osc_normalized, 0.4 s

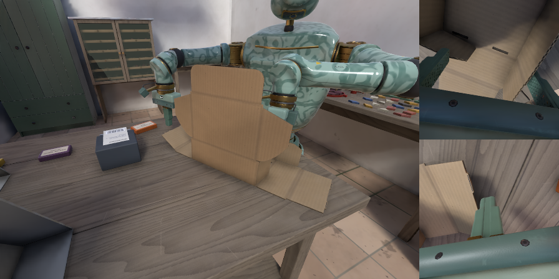R 591 -289 68, 3 -1 -100, -3 -100 1, 0. L 564 118 75, 17 1 -98, -98 -5 -17, 110. Base. Camera 1064 239 365, -72 -50 -48, -57 82 -1

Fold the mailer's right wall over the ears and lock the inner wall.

[-0.008, -0.005, -0.145, 0.005, 0.028, 0.011, 1.00, 0.000, 0.000, 0.000, 0.000, 0.000, 0.000, -0.98, 0.000, 0.000, 0.000]
